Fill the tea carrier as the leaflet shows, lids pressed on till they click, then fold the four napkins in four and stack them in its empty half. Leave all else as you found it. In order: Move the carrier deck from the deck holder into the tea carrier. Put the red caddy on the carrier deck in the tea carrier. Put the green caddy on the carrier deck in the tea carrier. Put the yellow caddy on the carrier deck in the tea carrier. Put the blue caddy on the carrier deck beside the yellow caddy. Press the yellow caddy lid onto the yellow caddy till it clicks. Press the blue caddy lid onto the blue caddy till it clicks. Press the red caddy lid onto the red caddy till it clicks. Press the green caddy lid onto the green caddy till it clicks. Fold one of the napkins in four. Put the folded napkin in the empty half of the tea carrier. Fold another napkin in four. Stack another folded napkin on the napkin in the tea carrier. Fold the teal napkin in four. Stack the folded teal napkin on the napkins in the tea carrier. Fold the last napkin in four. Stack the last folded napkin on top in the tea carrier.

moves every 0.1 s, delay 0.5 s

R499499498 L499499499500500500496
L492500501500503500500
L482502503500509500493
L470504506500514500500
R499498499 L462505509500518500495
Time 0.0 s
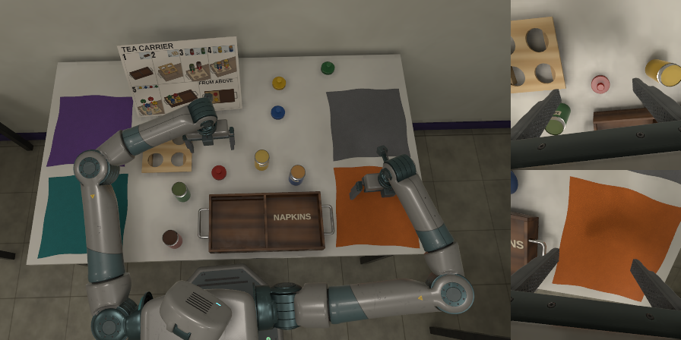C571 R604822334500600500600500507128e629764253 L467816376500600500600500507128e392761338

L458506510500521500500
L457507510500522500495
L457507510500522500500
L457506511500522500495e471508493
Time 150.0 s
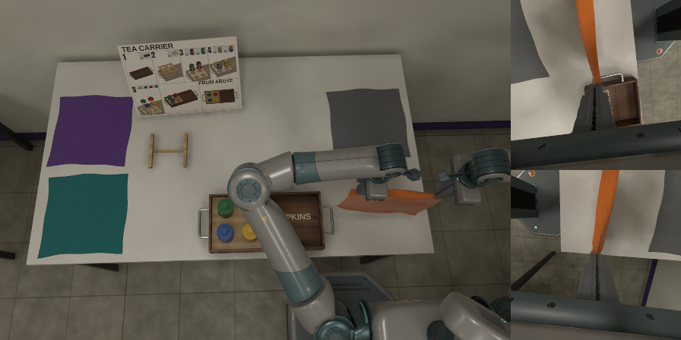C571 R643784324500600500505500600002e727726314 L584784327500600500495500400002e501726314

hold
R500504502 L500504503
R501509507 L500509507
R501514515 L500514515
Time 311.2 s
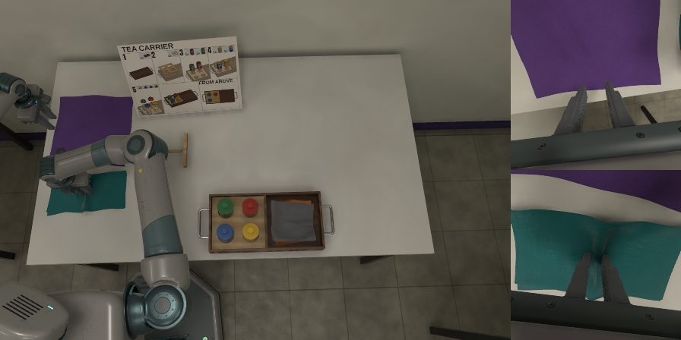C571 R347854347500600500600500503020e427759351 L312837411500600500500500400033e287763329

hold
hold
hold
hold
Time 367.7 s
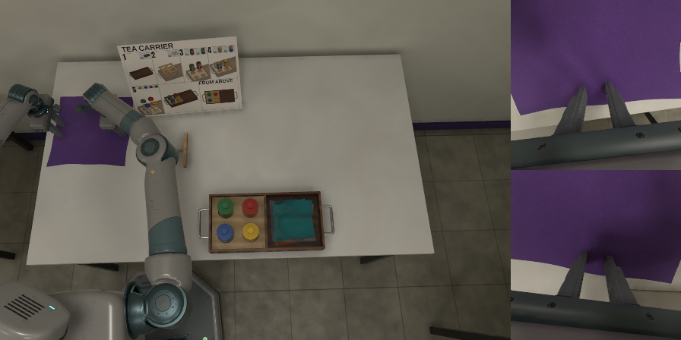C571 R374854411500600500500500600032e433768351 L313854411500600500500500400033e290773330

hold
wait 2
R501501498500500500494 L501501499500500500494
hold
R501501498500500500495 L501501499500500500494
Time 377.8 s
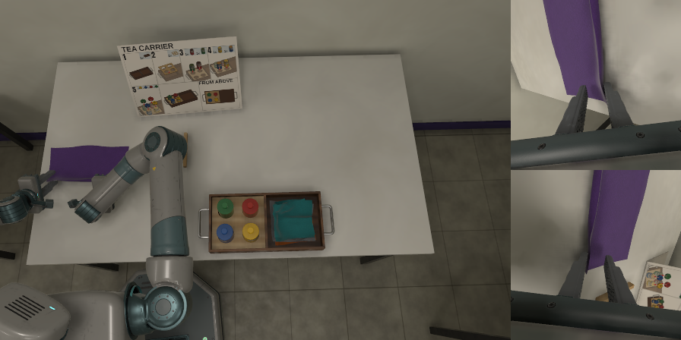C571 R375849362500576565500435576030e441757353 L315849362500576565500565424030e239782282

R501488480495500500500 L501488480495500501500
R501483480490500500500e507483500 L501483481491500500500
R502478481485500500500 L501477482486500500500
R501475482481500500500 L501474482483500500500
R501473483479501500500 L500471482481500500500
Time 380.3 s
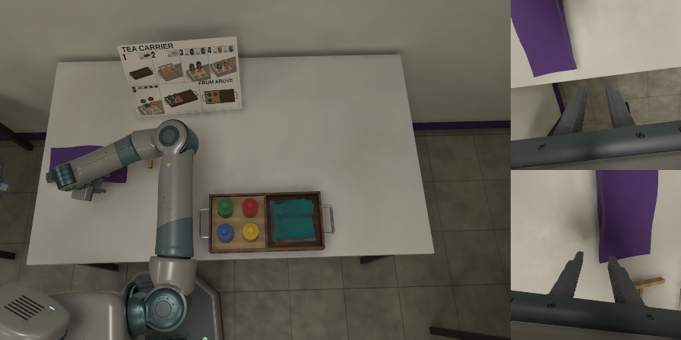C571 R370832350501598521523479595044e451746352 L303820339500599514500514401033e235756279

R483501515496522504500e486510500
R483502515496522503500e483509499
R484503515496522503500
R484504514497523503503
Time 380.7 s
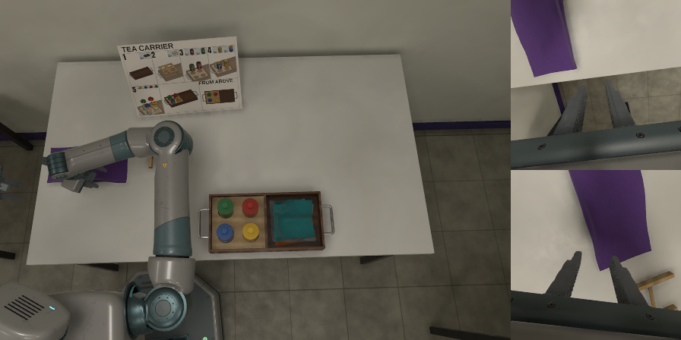C571 R365832355502599516546485588050e446749353 L303820339500599514500514401033e235756279

R485504515497523503500
R486505514497523502500
R487506514497522502500
R487507513498522502500
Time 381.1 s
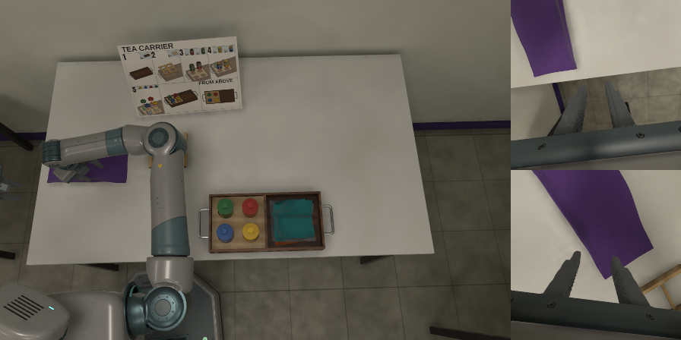C571 R359833361502599511566491574053e442751353 L303820339500599514500514401033e235756279

R487508512498523501500
R488509512498523501500
R489509512498523501500e481508497
R489510512499523501500
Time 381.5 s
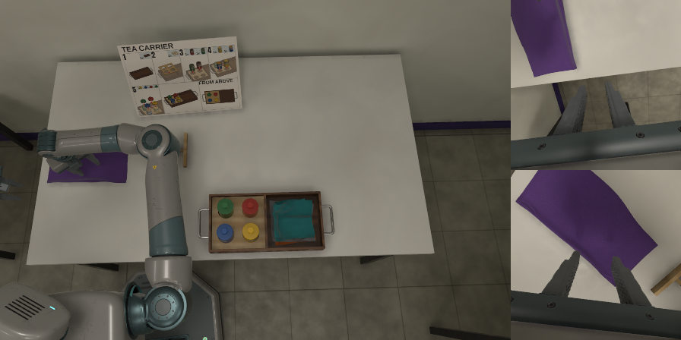C571 R354835366501600506583496555056e437754352 L303820339500599514500514401033e235757279

R489515512499522501500
R489520511498520501500
R492526508499515501500
R496528504500509501500
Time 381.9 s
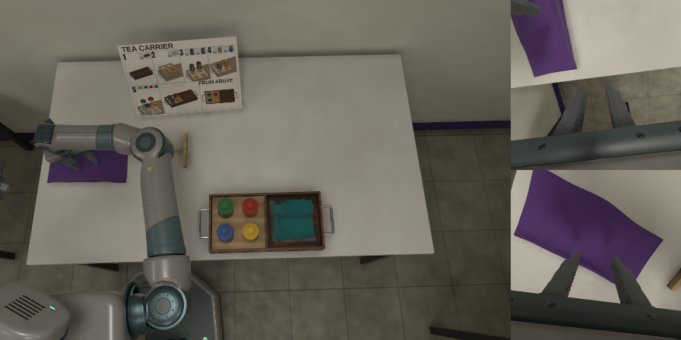C571 R349837370501600503594498533056e431758352 L303820339500599514500514401033e235757279

R499526501
R501522500
R501517500
R501513499
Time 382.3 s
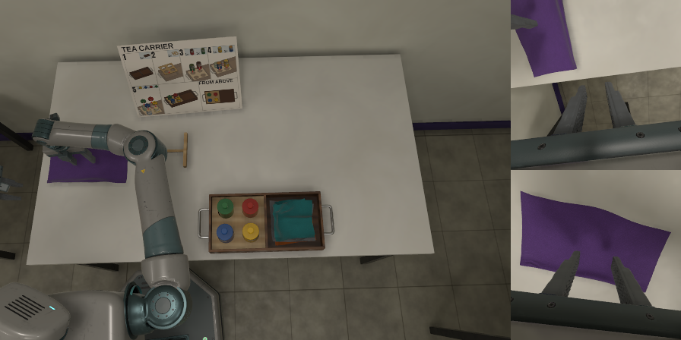C571 R345842374501600500600499509056e426761350 L303820339500599514500514401033e235757279

R501508499
hold
hold
hold
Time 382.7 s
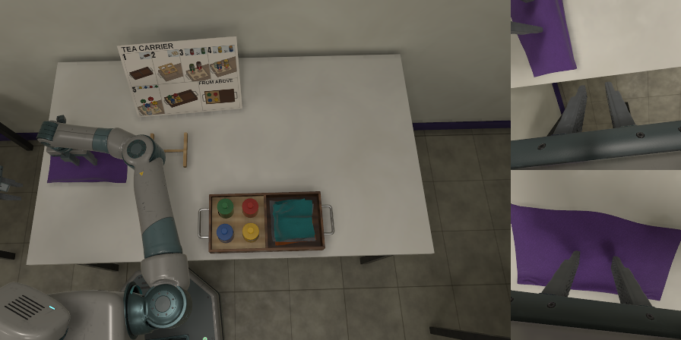C571 R344851376500600500600500501056e424767350 L303820339500599514500514401033e235757279

R501501499500500500494
hold
R501502499
hold
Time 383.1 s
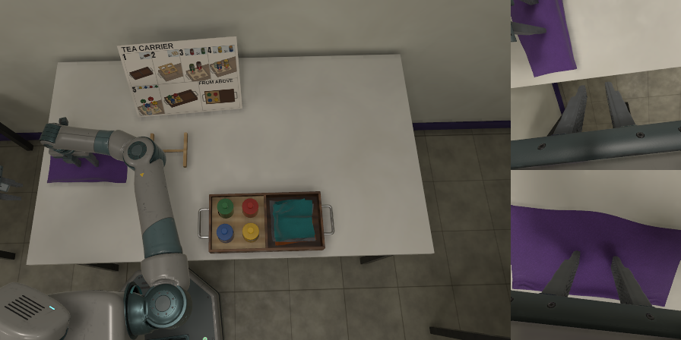C571 R344854375500600500600500501056e424769349 L303820339500599514500514401033e235757279

R501502499500500500493
hold
R502502499500500500494
hold
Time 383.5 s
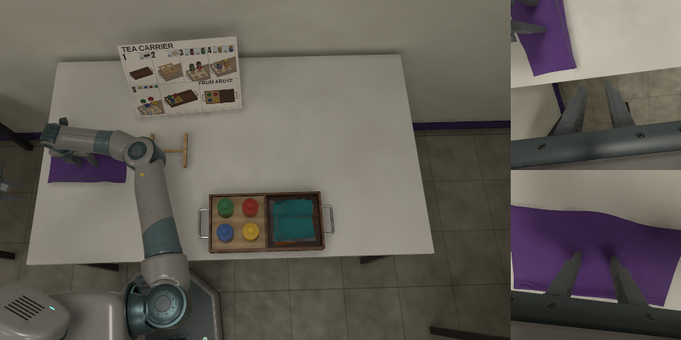C571 R344854375500600500600500501051e424769349 L303820339500599514500514401033e235757279

R502502499500500500493
hold
R501502499500500500493
hold
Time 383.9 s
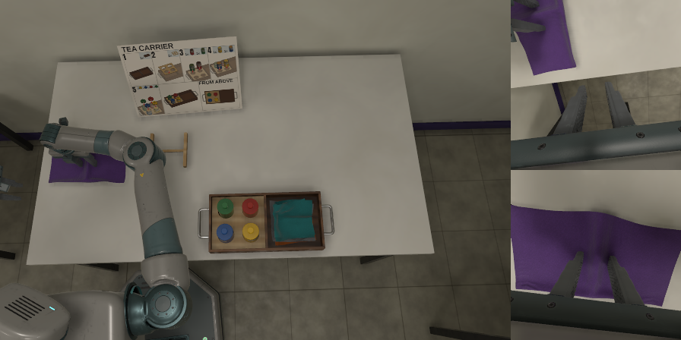C571 R344854375500600500600500501038e424769349 L303820338500599514500514401033e235757279

R501502499500500500494
hold
R502502499500500500493
hold
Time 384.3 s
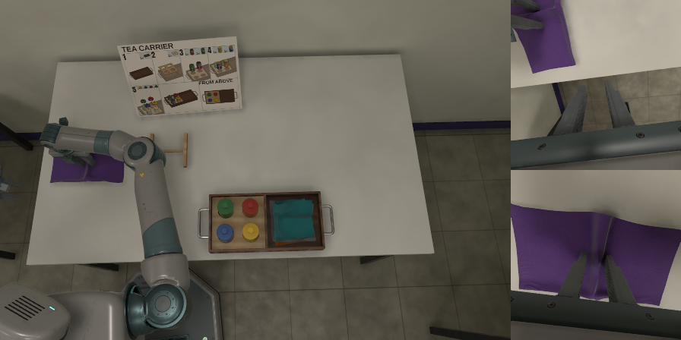C571 R344854376500600500600500501025e424769349 L303820339500599514500514401033e235757279

R502502499500500500495
hold
R501502499500500500495
hold
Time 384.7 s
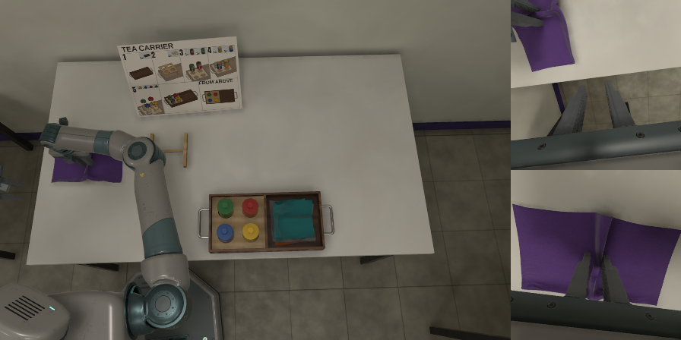C571 R344854376500600500600500501013e424769349 L303820339500599514500514401033e235757279

hold
hold
hold
hold
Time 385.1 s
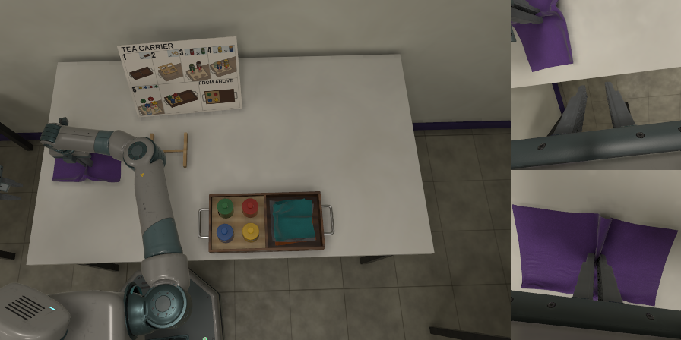C571 R344854376500600500600500500002e424769349 L303820339500599514500514401033e235757279

R501494499
R501487499
R501479499e499487501
R501474499e499483501
R501473498
R501476498
R501482499
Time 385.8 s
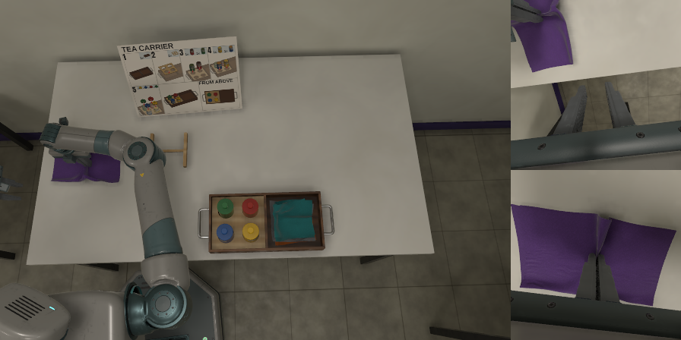C571 R344854376500600500600500500002e424769349 L303820339500599514500514401033e235757279

hold
hold
hold
hold
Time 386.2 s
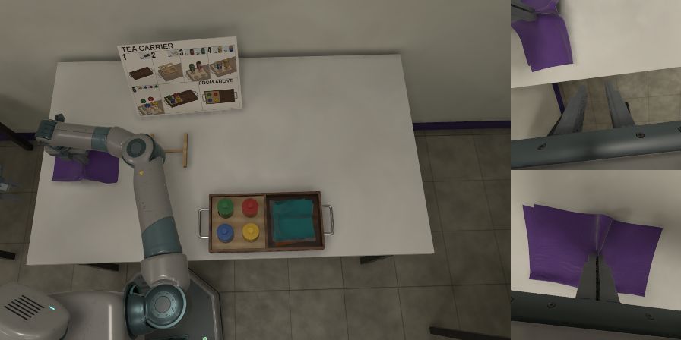C571 R344846375500600500600500501002e424764350 L303820339500599514500514401033e235756279

R502490499
R502480499
R501469499
R501462499
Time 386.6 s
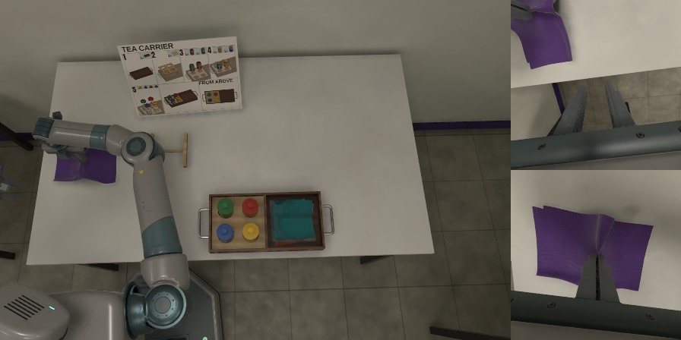C571 R344843375500600500600500501002e425762350 L303820339500599514500514401033e235757279

R501459499
R501458499e496477499
R501457499e497474498
R501457499
R501456499
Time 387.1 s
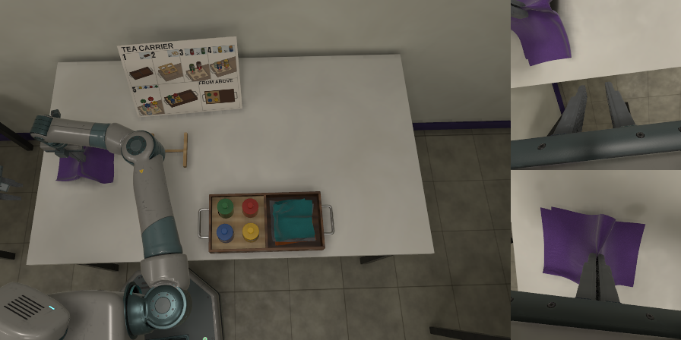C571 R344838376500600500600500500002e425759350 L303820339500599514500514401033e235757279

R503456499
R510456498499499500500
R520458497
R538468496
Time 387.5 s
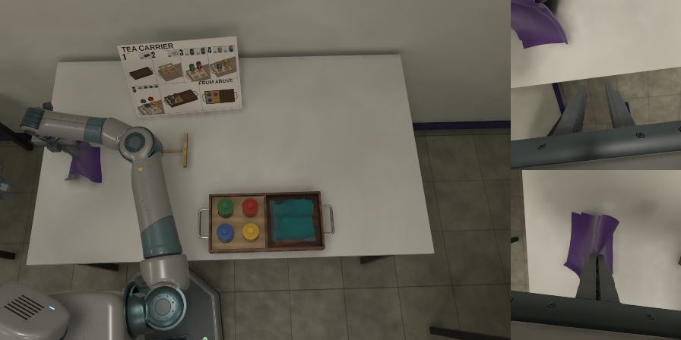C571 R344825376500600500600500500002e426752350 L303820339500599514500514401033e235756279

R553480496e550488506
R565490495e561493506
R570495495e567495503
R572498494
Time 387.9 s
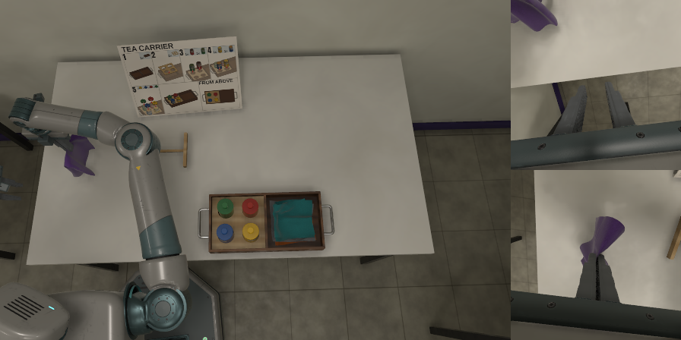C571 R345811376500600500600500501002e426744350 L303820339500599514500514401033e235756279

R572499494
R572499494
R572499494
R573499494e565503487
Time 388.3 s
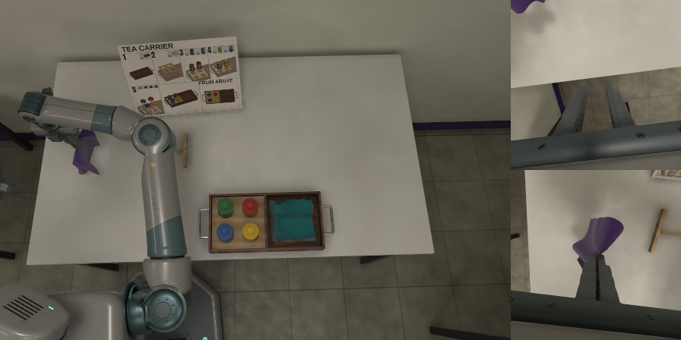C571 R359803375500600500600500501002e441739351 L303820339500599514500514401033e235756279

R573499494500499499500e565501483
R572499494
R572499494
R572499495
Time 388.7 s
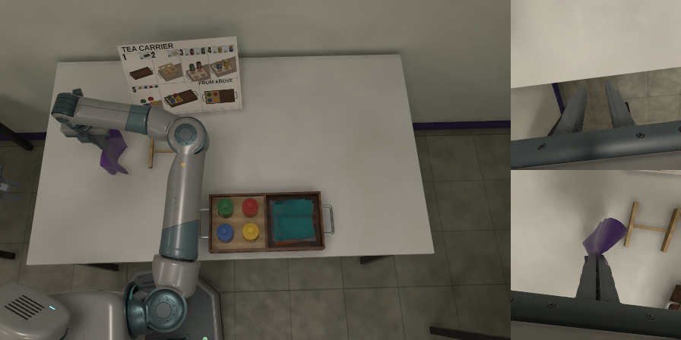C571 R381803373500600500600500501002e464738350 L303820339500599514500514401033e235756279

R572499495
R572499496e556505469
R572499496
R572499497
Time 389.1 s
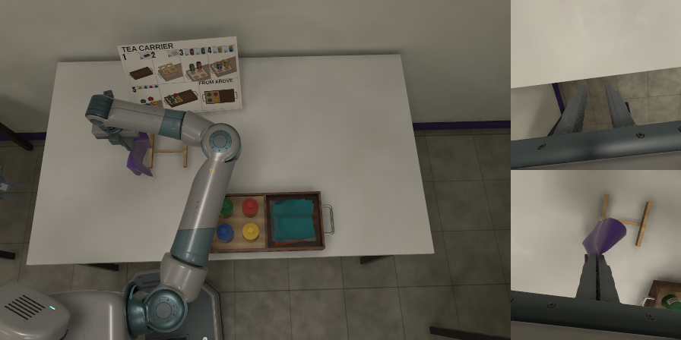C571 R404803372500600500600500502002e486739345 L303820339500599514500514401033e235756279

R572499497
R571499497
R571499498
R571499498e539507461
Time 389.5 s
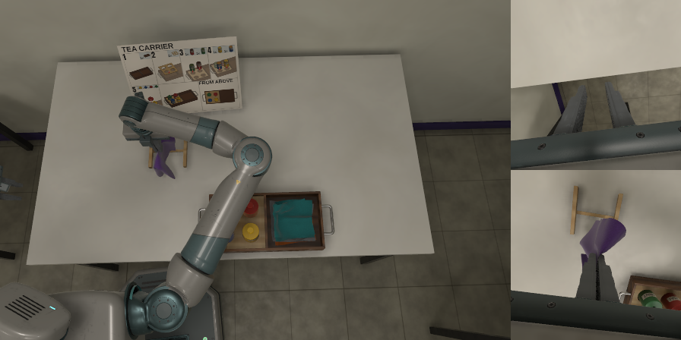C571 R427803370500600500600500502002e505741336 L303820339500599514500514401033e234756279

R571499499e536506461
R572499499e532506462
R572499499e529507463
R571499499
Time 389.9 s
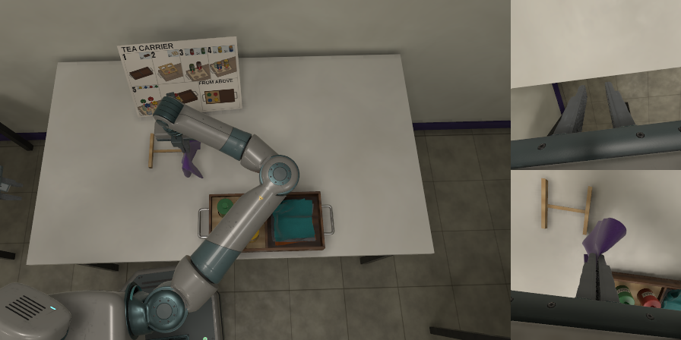C571 R450803370500600500600500502002e522744324 L303820339500599514500514401033e235757279

R570499499
R569499497
R569499495
R568499492
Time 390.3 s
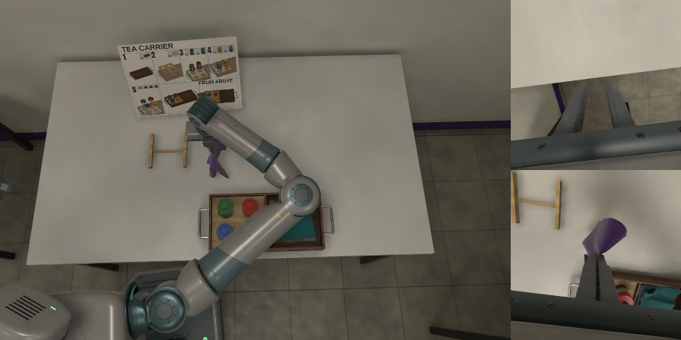C571 R473803369500600500600500502002e534746311 L303820339500599514500514401033e235756279

R567500490
R565500487
R563500485
R562499483
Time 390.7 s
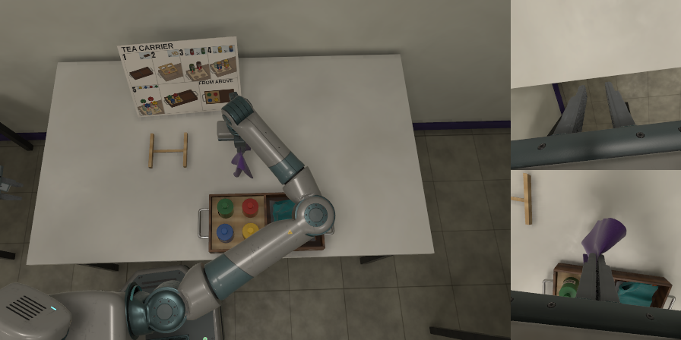C571 R496803369500600500600500502002e543749299 L303820339500599514500514401033e235757279

R560499481
R559499478
R557499477
R556500475
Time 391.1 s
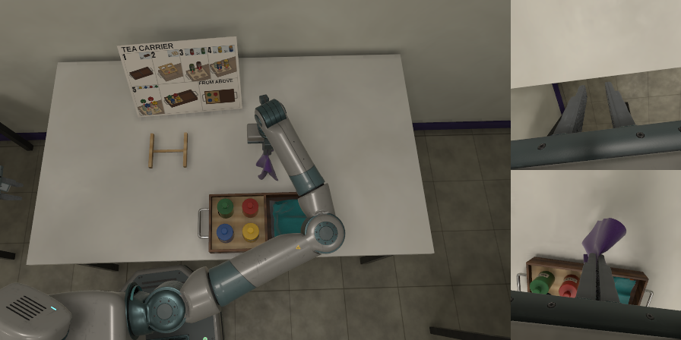C571 R517803367500600500600500502002e548752289 L303820339500599514500514401033e235757279

R555500475
R555500474
R554500474
R552500472
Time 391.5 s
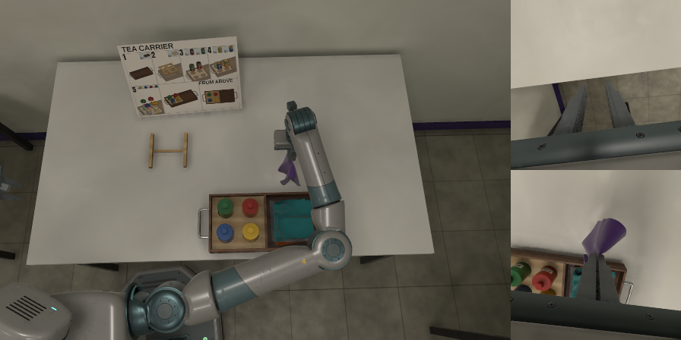C571 R537803361500600500600500502002e552754279 L303820339500599514500514401033e235757279

R549500471
R546500469
R542500468
R538501466
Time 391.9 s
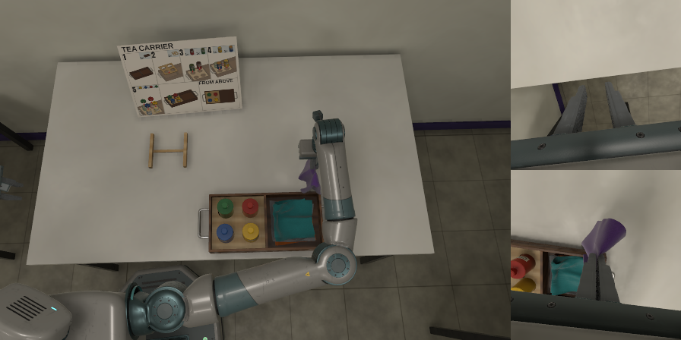C571 R555803353500600500600500502002e554756270 L303820339500599514500514401033e235757279

R535501465
R532501464
R530501464
R528502464
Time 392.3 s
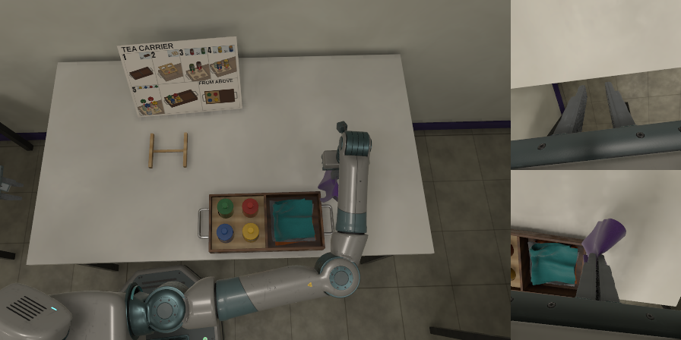C571 R572804345500600500600500502002e556757263 L303820339500599514500514401033e235757279

R526502464
R523501468
R518501474
R512500483
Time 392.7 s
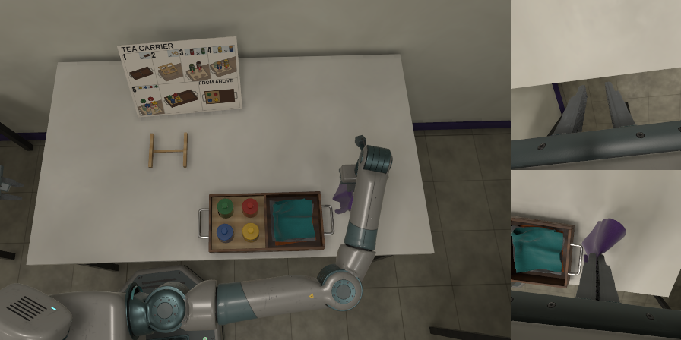C571 R584805334500600500600500502002e557758255 L303820339500599514500514401033e235757279

hold
hold
Re500511505 Le500500502
hold
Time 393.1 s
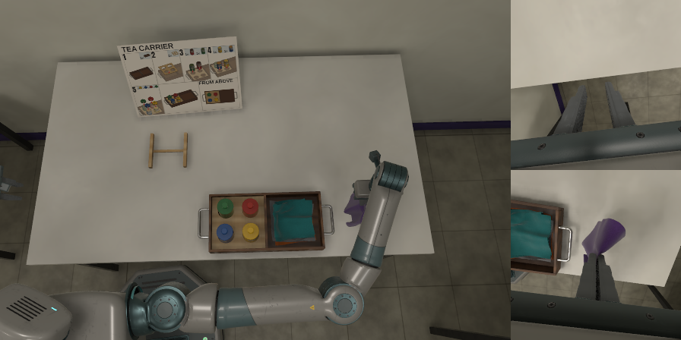C571 R593806323500600500600500502002e557759248 L303820339500599514500514401033e235757279

hold
hold
hold
hold
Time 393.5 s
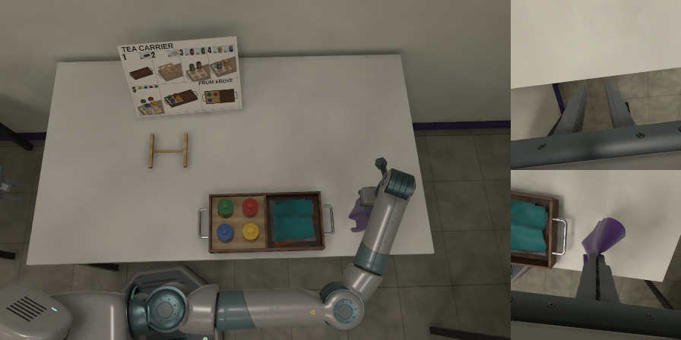C571 R596806319500600500600500502002e557759245 L303820339500599514500514401033e235757279

hold
hold
hold
hold
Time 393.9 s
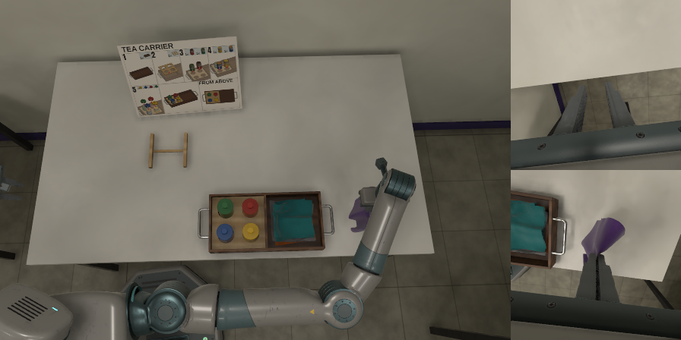C571 R596806319500600500600500502002e557762246 L303820339500599514500514401033e235757279

hold
hold
hold
hold
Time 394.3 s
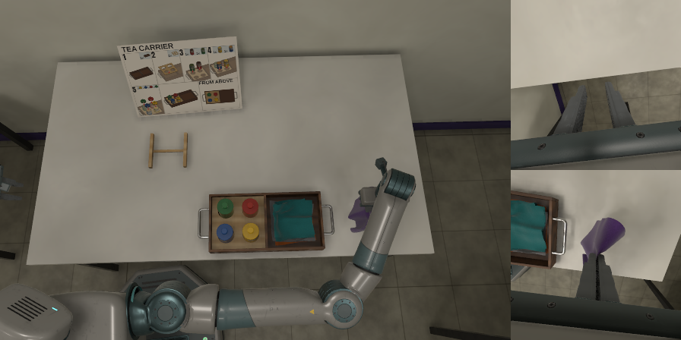C571 R596806319500600500600500502002e557762246 L303820339500599514500514401033e235757279

hold
hold
hold
R492504498
